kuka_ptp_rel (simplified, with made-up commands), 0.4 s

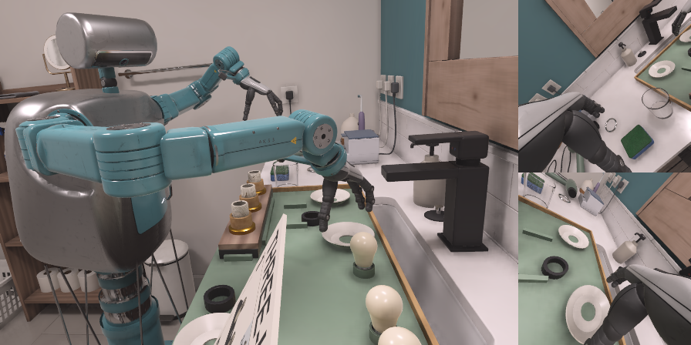R joints 99 39 -91 75 97 -52 -12, 640 -180 72, 0 0 -100, 70 72 0, 96, tips 15 -19 119, 21 112 120, 4 113 121. L joints 122 81 -80 129 -95 88 -132, 428 333 227, 0 0 -100, -100 0 0, 96, tips 15 12 123, 21 -106 124, 4 -106 125. Torso joints 253. Base. Camera 567 -836 368, -14 95 -28, 99 11 -9

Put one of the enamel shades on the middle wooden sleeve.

R: PTP_REL {A1 -0.53, A2 -0.14, A3 0.19, A4 -0.35, A5 0.21, A6 0.15, A7 -0.96}
L: PTP_REL {A1 0.02, A2 -0.06, A3 0.01, A4 -0.01, A5 0.01, A6 0.04, A7 0.03}
